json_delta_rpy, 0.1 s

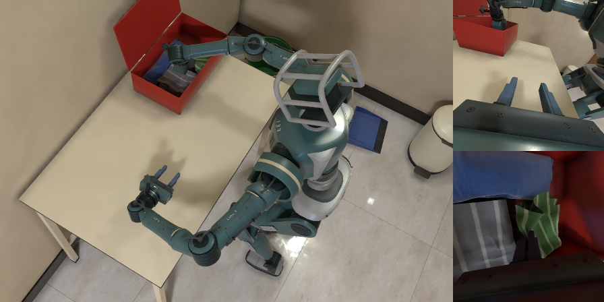R 618 -188 48, 1 -52 -85, 10 -85 52, 3. L 397 302 103, 1 -96 -29, -100 0 -1, 45. Base. Camera -70 940 1758, 18 -44 -88, -86 -50 7

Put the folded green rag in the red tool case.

{"right": {"position": {"x": -0.7, "y": 3.3, "z": -1.4}, "rotation": {"roll": 0.0, "pitch": 0.9, "yaw": 0.7}, "grip": 0.01}}
